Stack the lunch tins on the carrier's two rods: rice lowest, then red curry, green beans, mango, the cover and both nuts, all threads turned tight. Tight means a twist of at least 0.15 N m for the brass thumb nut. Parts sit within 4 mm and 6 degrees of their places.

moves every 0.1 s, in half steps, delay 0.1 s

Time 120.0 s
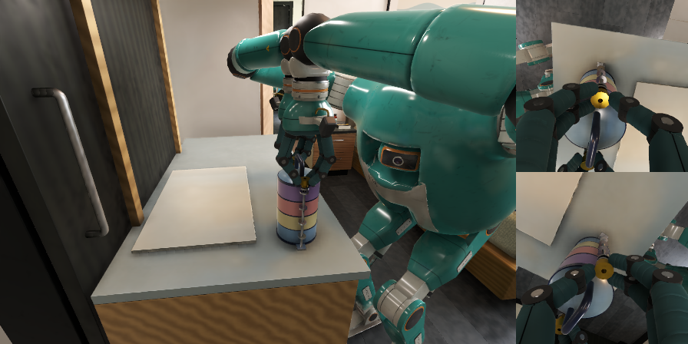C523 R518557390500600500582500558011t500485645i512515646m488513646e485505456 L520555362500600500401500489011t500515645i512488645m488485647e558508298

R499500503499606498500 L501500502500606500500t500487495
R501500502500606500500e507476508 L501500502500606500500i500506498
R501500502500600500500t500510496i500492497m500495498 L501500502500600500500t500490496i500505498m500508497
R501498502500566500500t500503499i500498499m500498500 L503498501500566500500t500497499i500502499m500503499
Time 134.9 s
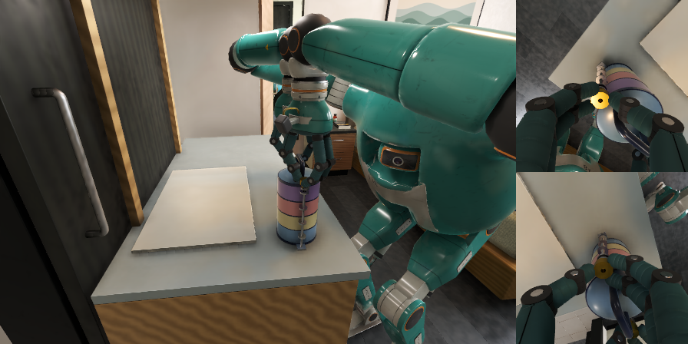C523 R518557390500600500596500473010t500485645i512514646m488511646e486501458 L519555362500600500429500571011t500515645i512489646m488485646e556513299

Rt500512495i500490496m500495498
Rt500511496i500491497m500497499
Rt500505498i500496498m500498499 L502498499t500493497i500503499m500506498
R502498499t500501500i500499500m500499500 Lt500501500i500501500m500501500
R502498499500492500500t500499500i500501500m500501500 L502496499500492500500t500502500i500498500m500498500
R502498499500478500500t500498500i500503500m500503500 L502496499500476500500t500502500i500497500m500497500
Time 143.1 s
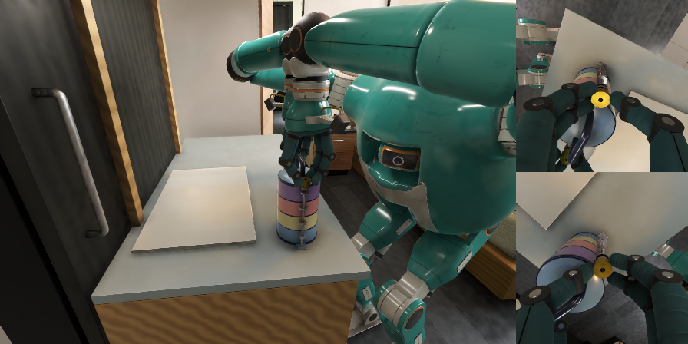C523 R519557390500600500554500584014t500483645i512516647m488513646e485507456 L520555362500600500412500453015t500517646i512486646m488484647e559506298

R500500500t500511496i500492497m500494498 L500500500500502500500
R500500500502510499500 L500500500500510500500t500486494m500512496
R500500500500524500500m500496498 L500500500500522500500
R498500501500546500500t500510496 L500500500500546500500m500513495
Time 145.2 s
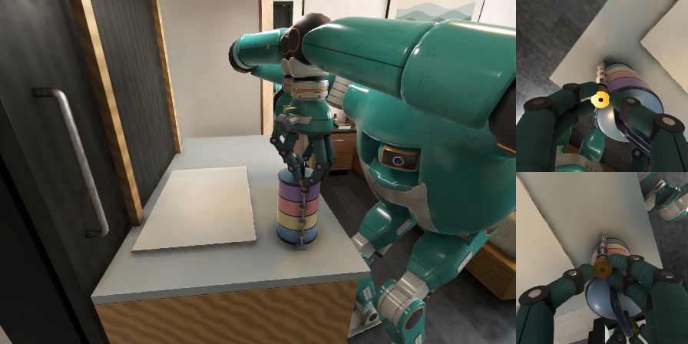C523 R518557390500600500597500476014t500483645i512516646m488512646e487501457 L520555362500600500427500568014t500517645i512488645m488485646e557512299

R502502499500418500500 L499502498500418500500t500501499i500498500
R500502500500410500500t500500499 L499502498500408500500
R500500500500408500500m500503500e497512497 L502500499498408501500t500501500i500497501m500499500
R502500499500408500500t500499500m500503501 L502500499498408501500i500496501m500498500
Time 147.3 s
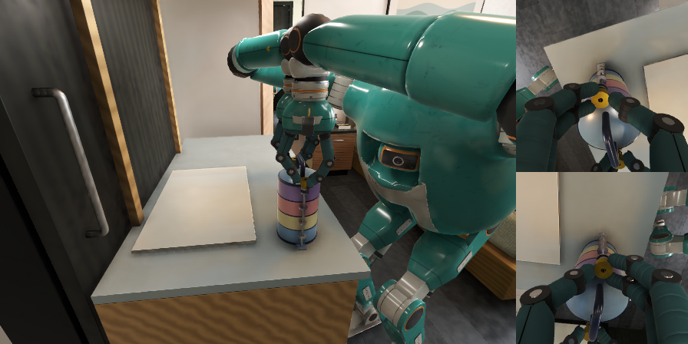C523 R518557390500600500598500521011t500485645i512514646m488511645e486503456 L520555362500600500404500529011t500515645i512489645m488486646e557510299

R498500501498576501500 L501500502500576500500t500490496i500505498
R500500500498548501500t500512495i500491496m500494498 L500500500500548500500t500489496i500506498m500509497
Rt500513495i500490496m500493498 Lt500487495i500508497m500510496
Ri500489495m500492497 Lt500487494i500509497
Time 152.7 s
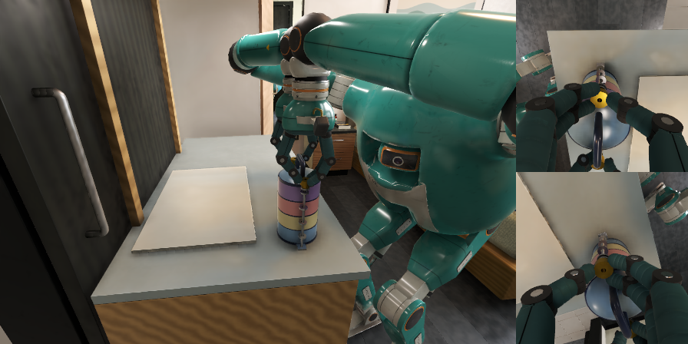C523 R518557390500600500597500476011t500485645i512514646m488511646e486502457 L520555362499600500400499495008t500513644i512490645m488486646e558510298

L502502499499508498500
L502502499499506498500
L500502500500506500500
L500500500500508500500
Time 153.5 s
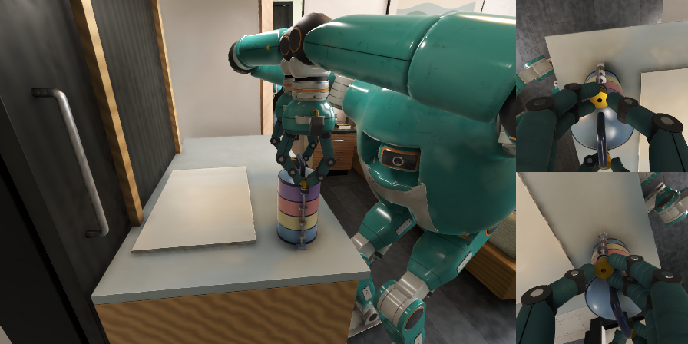C523 R518557390500600500597500476011t500485645i512515646m488511646e486502457 L520555362499600500400499505008t500513644i512490645m488486646e557510298

L500500500500508500500
L502500499499512498500
L503502501499516498500
L501502502500520500500
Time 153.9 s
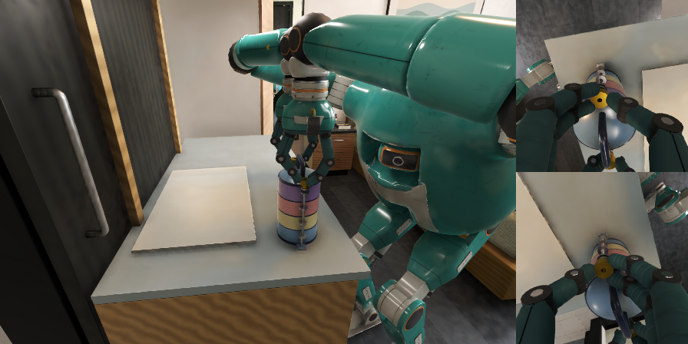C523 R518557390500600500597500476011t500485645i512515646m488511646e486502457 L520555362500600500400500510008t500513644i512490645m488486646e557510298

L501502502500520500500
hold
hold
L502500499500510500500
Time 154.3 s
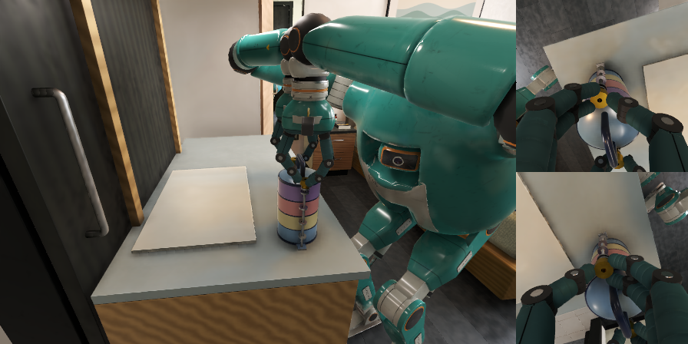C523 R518557390500600500597500476011t500485645i512515646m488511646e486502457 L520555362500600500402500521008t500513644i512490645m488486646e557511299

L502500499500518500500
L502502499500520500500
L501502502500518500500
L501502502499518498500
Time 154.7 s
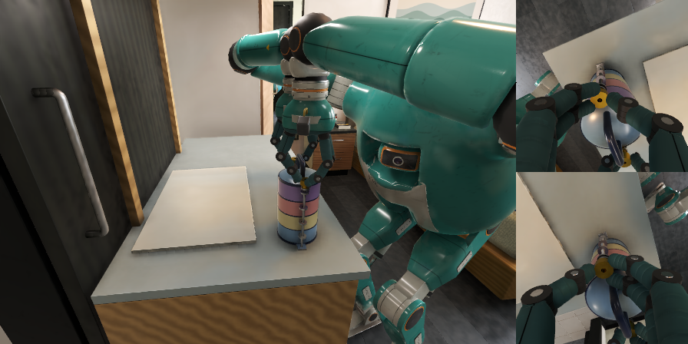C523 R518557390500600500597500476011t500485645i512515646m488511646e486502457 L520555362499600500405499532008t500513644i512490645m488486646e557512298

L502502499499520498500
Ri500490496 L502502499500520500500
L502502499500520500500
L502502499500520500500e502496499
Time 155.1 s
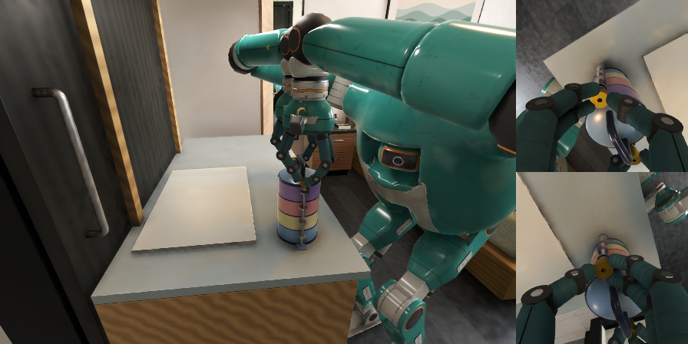C523 R518557390500600500597500476011t500485645i512515646m488511646e486502457 L519555362499600500410499544008t500513644i512490645m488486646e556512299

L502502499500520500500
L502502499500520500500
L502502499499520498500
L502502499499518498500
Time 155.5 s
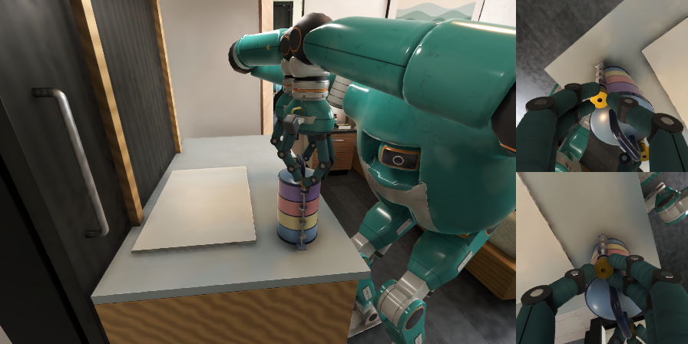C523 R518557390500600500597500476011t500485645i512515646m488511646e486502457 L519555362499600500417499556008t500513644i512490645m488486646e557512299

L502502499499518498500
L502502499500514500500
L502502499500510500500t500473485i500518491m500526487
L502502499500508500500
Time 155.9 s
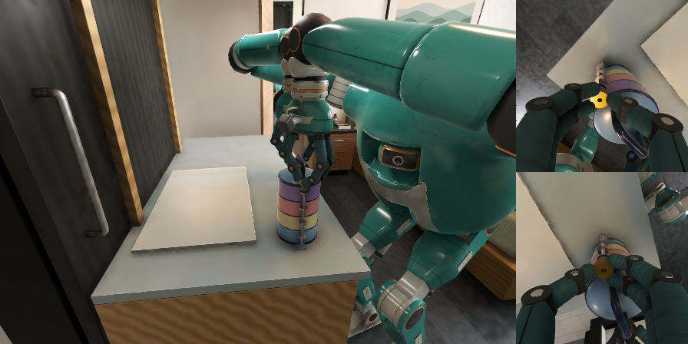C523 R518557390500600500597500476011t500485645i512515646m488511646e486502457 L519555362499600500424499565008t500513644i512490645m488486646e556513299

L500500500500500500500
hold
hold
L500500500500500500500
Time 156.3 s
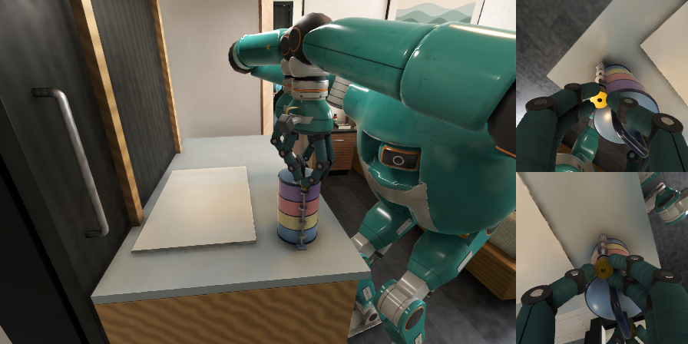C523 R518557390500600500597500476011t500485645i512515646m488511646e486502457 L519555362499600500424499565008t500513644i512490645m488486646e556513299

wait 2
L502500499500492500500
L502500499499484498500
L502500499499488498500
hold
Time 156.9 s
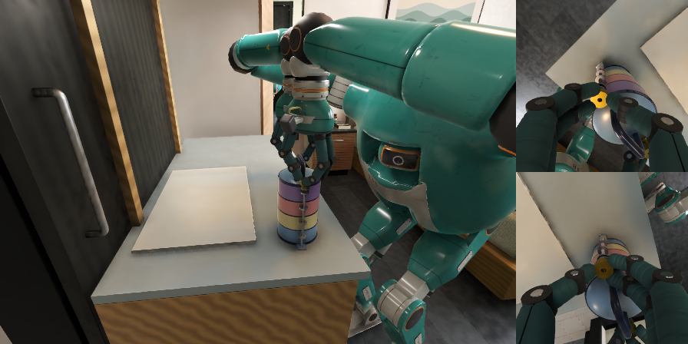C523 R518557390500600500597500476011t500485645i512515646m488511646e486502457 L519555362499600500420499560008t500513644i512490645m488486646e556512299

hold
L500506500i500519490m500523489
L500500500500500500500
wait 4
L500502500t500482490i500514493m500518492
L500504500t500496498i500502498m500506497
Lt500511502i500490501m500494500
Lt500515504i500487502m500491501
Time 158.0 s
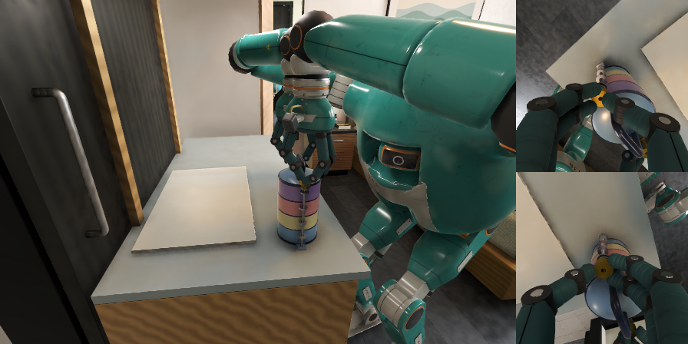C523 R518557390500600500597500476011t500485645i512514646m488511646e486501457 L520554362499600500419499558002t500509642i512491645m488487646e557512299

Lt500517504i500485502m500490501
Lt500516504i500492501
Lt500505501m500497500
Lt500498500i500501500m500501500
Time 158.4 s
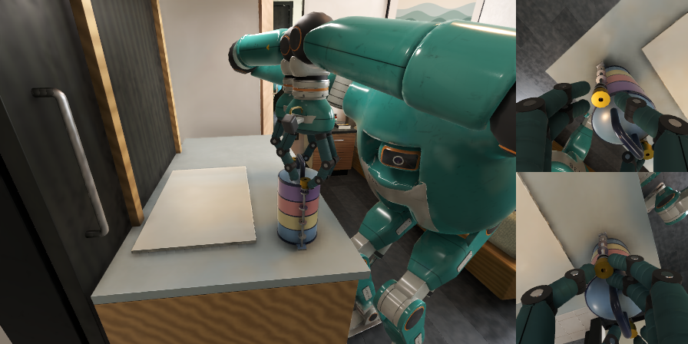C523 R518557390500600500597500476011t500485645i512515646m488511646e486502457 L520555362499600500419499558029t500524646i512478646m488478646e557512299

L500500500500490500500t500494498i500503499m500503499
L500500500500474500500t500498499i500500501m500500501
L499500498500456500500t500494498i500503499m500503499
L499502498500440500500t500485495i500511497m500511497
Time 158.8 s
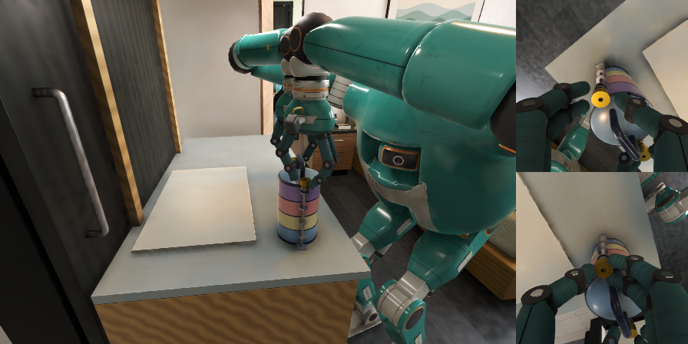C523 R518557390500600500597500476011t500485645i512514646m488511646e486502457 L520555362499600500414499551026t500522645i512479646m488479646e557512299

L500502500500430500500t500500501i500501500m500501500
L502500499502430499500t500494499i500506499m500506499
L501500497500450500500t500506503i500496502m500497502
L499500498500478500500m500498501
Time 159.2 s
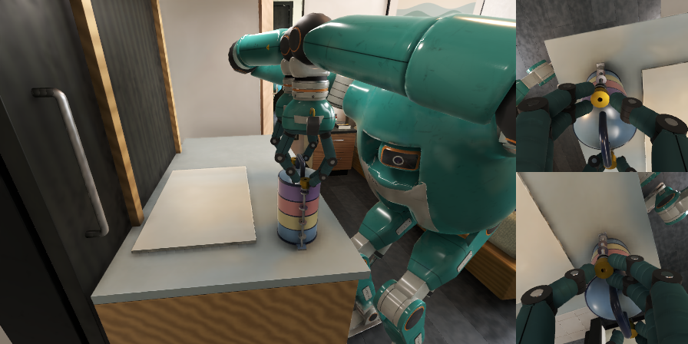C523 R518557390500600500597500476011t500485645i512514646m488511646e486501457 L520555362500600500400500505017t500517644i512483645m488483646e557510298

Lt500505502
hold
Lt500498500i500501500m500501500
L500502500t500496499i500502500m500502500
L500504500t500498499i500501500m500501500
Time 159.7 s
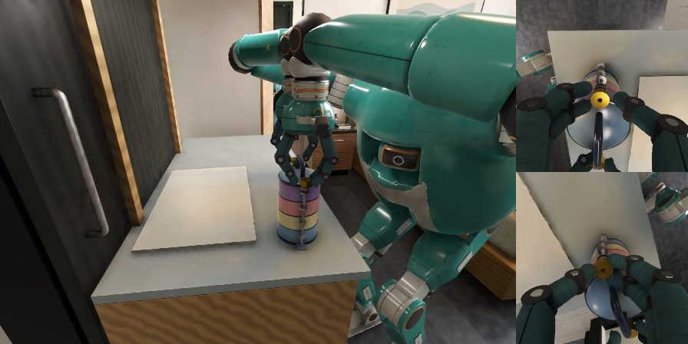C523 R518557390500600500597500476011t500485645i512514646m488511646e486502457 L520555362500600500400500495023t500521646i512481646m488481646e557510298

L500504500t500494500i500504500m500505500
Li500504500
Li500504500m500505500
Lt500501500i500505500m500499500
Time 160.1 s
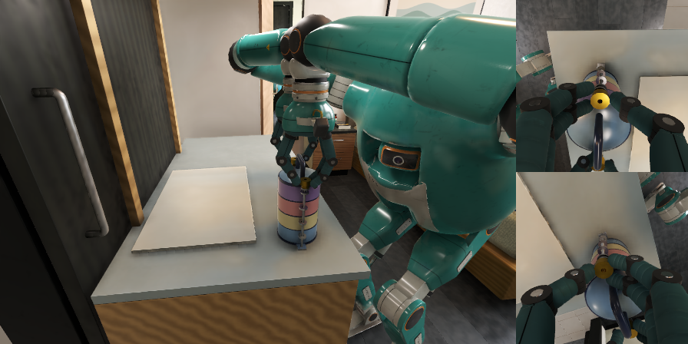C523 R518557390500600500597500476011t500485645i512514646m488511646e486502457 L520556362500600500400500495015t500516646i512485646m488483647e557510298

hold
Lt500494497i500502499m500505498
Lt500481492i500510496m500515495
Lt500474488i500516492m500520492
hold
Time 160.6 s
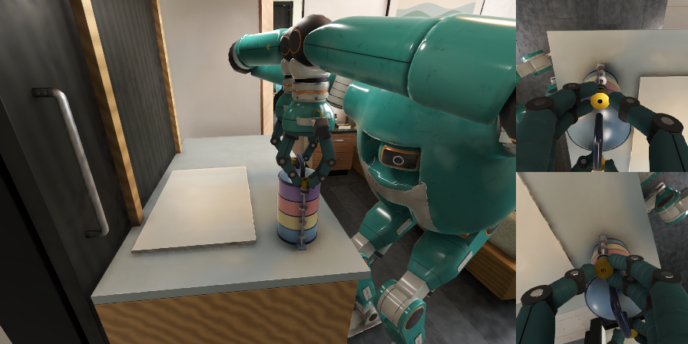C523 R518557390500600500597500476011t500485645i512515646m488511646e486502457 L520556362500600500400500495012t500515645i512488646m488484647e557510298

Lt500478489m500519492
Lt500476487i500516493m500521491
Lt500473485i500518491m500524489
Lt500470482i500520490m500526487
L503500501500506500500
L501500502500514500500
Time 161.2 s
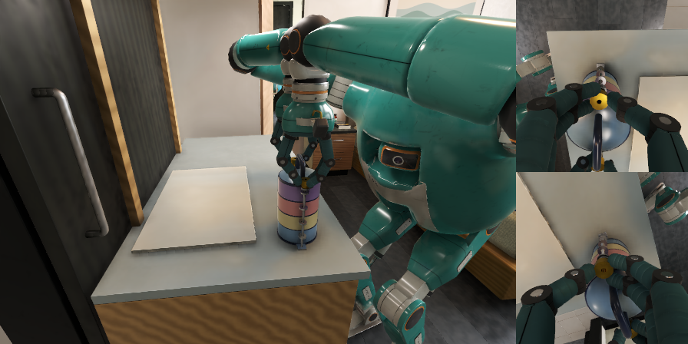C523 R518557390500600500597500476011t500485645i512515646m488511646e486501457 L520556361500600500400500495008t500513645i512490645m488485646e557511298

L501500502500518500500
L501500502500518500500
L503500501500518500500
L503500501500518500500
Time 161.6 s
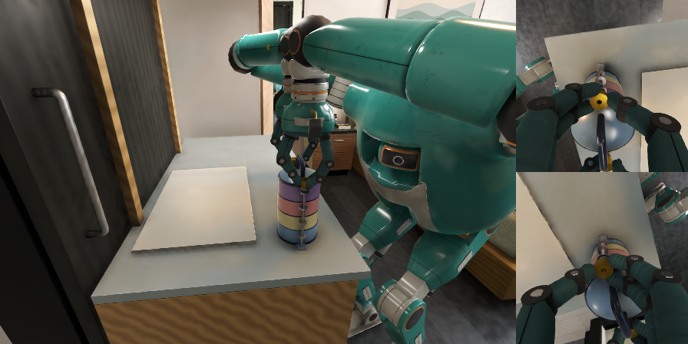C523 R518557390500600500597500476011t500485645i512515646m488511646e486501457 L519556362500600500400500508008t500513645i512491645m488485646e557511298

L503500501500516500500
L503500501500512500500i500517491m500527487
L503498501500510500500i500515493
L503498501499508498500
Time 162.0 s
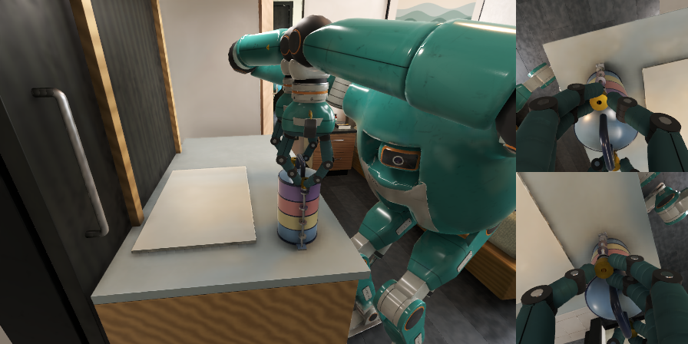C523 R518557390500600500597500476011t500485645i512515646m488511646e486501457 L519556361499600500401499517007t500513645i512493644m488485646e557512298

L501500502499508498500
L503500501500508500500
L503498501500508500500i500514493m500526488e504490499
L503500501500508500500e501492502
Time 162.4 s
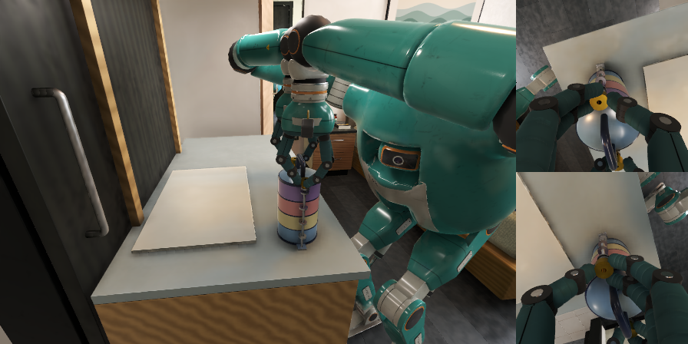C523 R518557390500600500597500476011t500485645i512515646m488511646e486501457 L519556362500600500402500521007t500513645i512493644m488485646e557512298

L503500501500508500500
L503500501500508500500
L503500501500508500500t500471483i500513493
Rt500511496i500488495m500496499 L503498501500508500500
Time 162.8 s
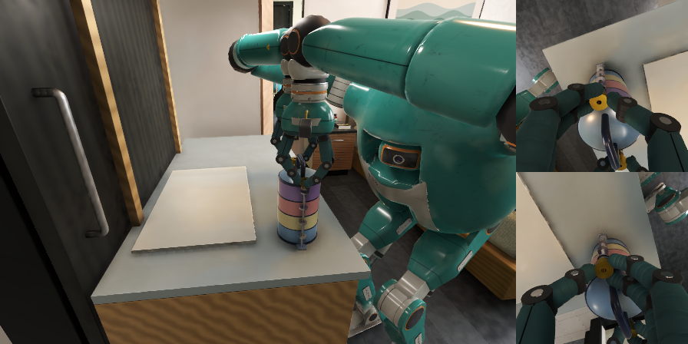C523 R518557390500600500597500476011t500485645i512515646m488511646e486501457 L519556362500600500403500525007t500513645i512493644m488484646e557511298

Rm500495499 L503498501500508500500
L503500501498508501500
Rt500511495 L503500501498508501500
L503498501500510500500
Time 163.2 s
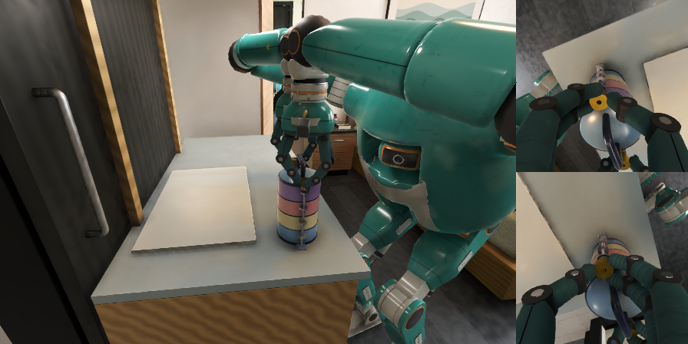C523 R518557390500600500597500476010t500486645i512515646m488511646e486501457 L519556362500600500404500529007t500513645i512493644m488485646e557511298

L503498501500510500500i500512494
L503500501500508500500
L503500501500510500500m500528486
L501498502500516500500
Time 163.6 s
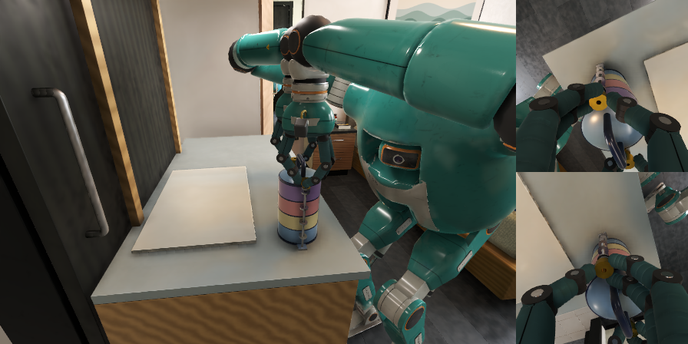C523 R518557390500600500597500476010t500486645i512515646m488511646e486501458 L519556362500600500406500535006t500512645i512493644m488484647e557512298

L501500502500514500500
Lt500473484i500511495
hold
hold
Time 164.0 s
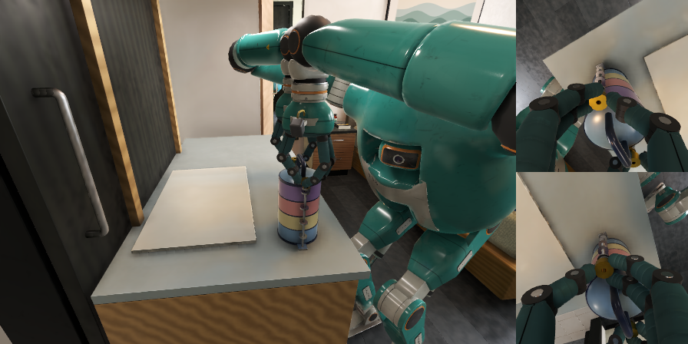C523 R518557390500600500597500476010t500486645i512515646m488511646e486501458 L519556362500600500409500541006t500512645i512493644m488484647e557512299

Lt500481491i500507497m500519492
Lt500495498i500502499m500505498
Lt500501500i500499500m500499500
Lt500502500i500498500m500498500
Lt500503500i500497500m500497500
Lt500505500i500492500m500496500
Lt500508500i500488501m500495499
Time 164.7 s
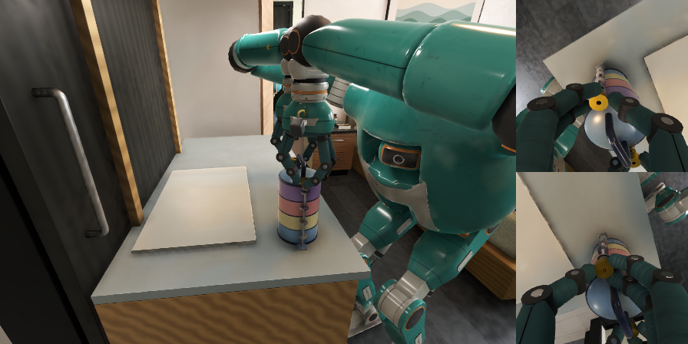C523 R518557390500600500597500476010t500486645i512515646m488511646e486501458 L519556362500600500409500542012t500515645i512491645m488480647e557512298

Lt500506501i500485502
Lt500504500m500500499
Rt500508497i500489496m500496499 Li500496501m500502500
Li500501501
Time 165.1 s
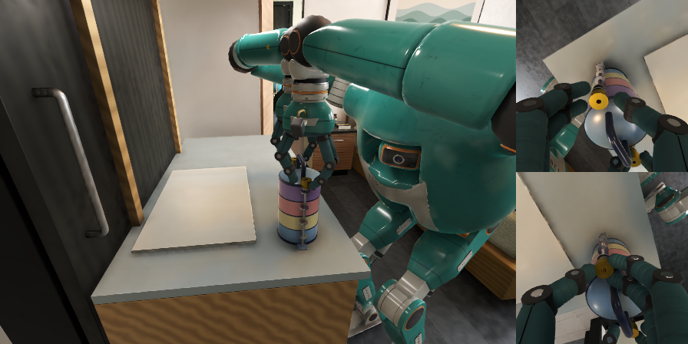C523 R518557390500600500597500476010t500486645i512515646m488511646e486501458 L520556362500600500409500542028t500522646i512478646m488476646e557512299

Li500502500
hold
hold
L502498499500484500500
L504496501500468500500t500495499i500504499m500504499
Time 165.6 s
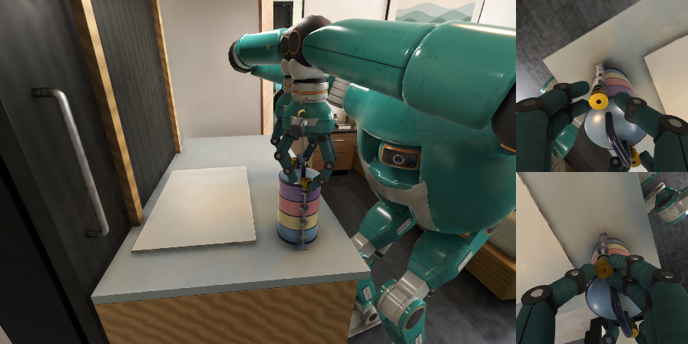C523 R518557390500600500597500476011t500485645i512515646m488511646e486501458 L520556362500600500408500540027t500523645i512478646m488479646e557512299

L504498501500456500500t500498500i500502500m500502500
L502500499500448500500t500494498i500505499m500505499
L499500498500444500500t500500501i500500501m500500501
L499500498500446500500t500495499i500504499m500503499
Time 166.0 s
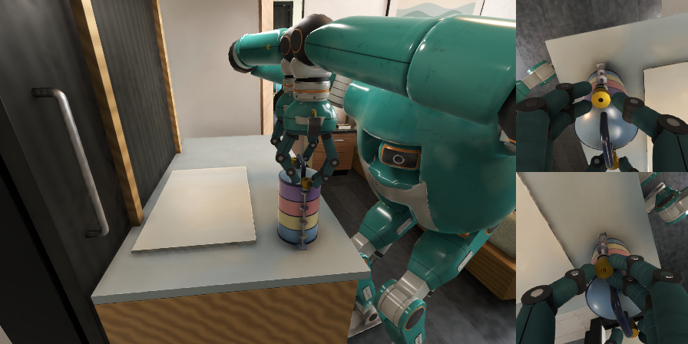C523 R518557390500600500597500476011t500485645i512515646m488511646e486501457 L520555362500600500400500507020t500519644i512482646m488482646e557511298

L500500500500462500500t500500502i500502501m500501501
L500502500500480500500t500494498i500505498m500505498
L500502500500492500500t500486494i500511496m500511496
Lt500501500i500500501m500500501
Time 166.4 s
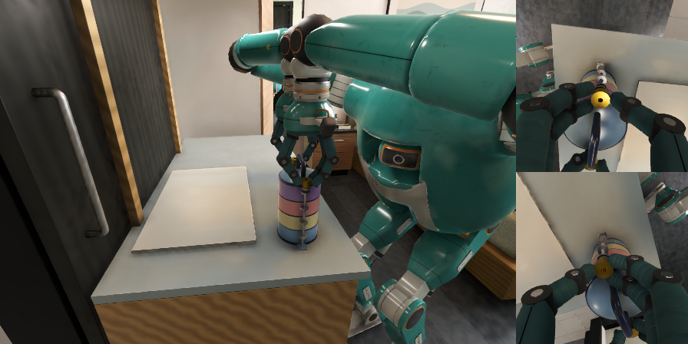C523 R518557390500600500597500476011t500485645i512515646m488511646e486501457 L520556362500600500402500482015t500516645i512485646m488484646e558510298

Lt500502501i500497501m500498501
Lt500497500i500500501m500502500
Lt500485494i500510496m500511496
Lt500475487i500519492m500519492
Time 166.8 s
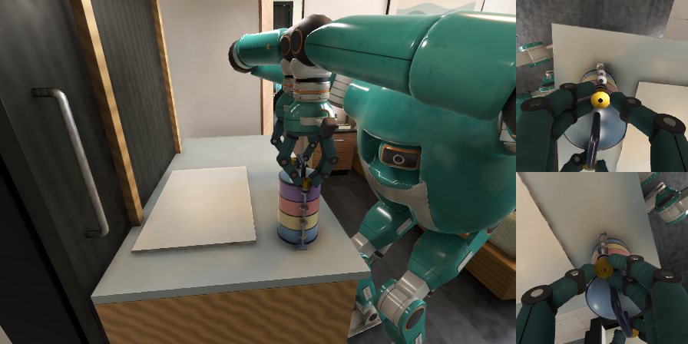C523 R518557390500600500597500476011t500485645i512515646m488511646e486501457 L520556362500600500402500482014t500516645i512485646m488484646e558510298

Lt500472484i500521490m500522490
Rm500495498 Lt500471484m500523489
Lt500472484m500523489
Li500517492
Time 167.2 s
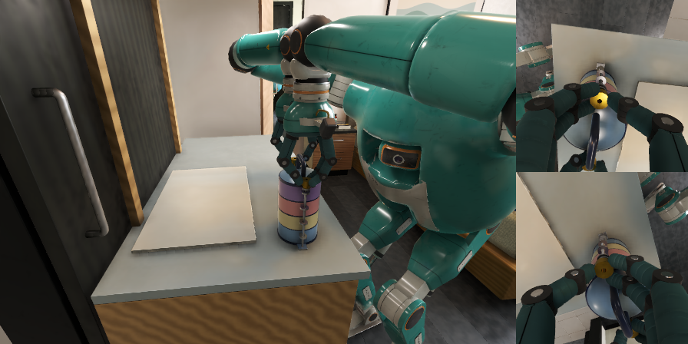C523 R518557390500600500597500476011t500485645i512515646m488511646e486501457 L520556362500600500402500482009t500513644i512490644m488485646e558510298

Ri500489495m500496498
hold
L503498501500502500500
L503498501500508500500
L503498501500514500500
Rt500509496m500495498 L503498501500518500500
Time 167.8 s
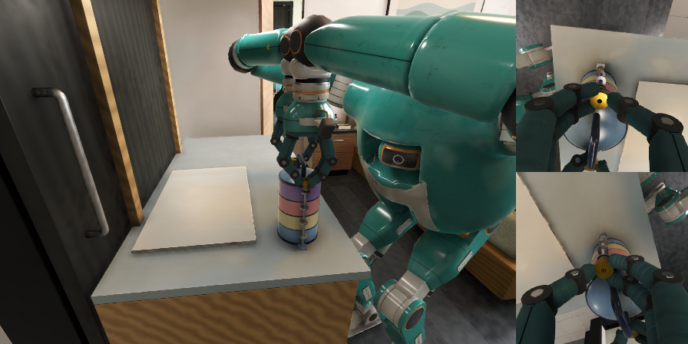C523 R518557390500600500597500476011t500485645i512515646m488511646e486501457 L520556362500600500401500484009t500513644i512490644m488486646e558510298

Rt500511496i500487495m500494498 L503498501500520500500
Rt500512495m500493498 L503500501500520500500
Ri500486494m500493497 L503500501500518500500
L503498501500516500500
